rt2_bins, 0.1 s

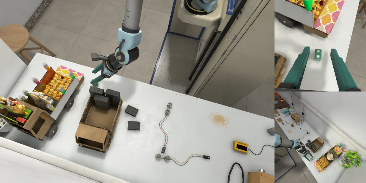R 631 -497 80, 17 -63 -76, -96 -27 0, 45. Camera 965 -191 816, -40 -12 -91, -30 95 1

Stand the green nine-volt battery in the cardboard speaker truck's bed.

0 128 128 127 128 128 128 112
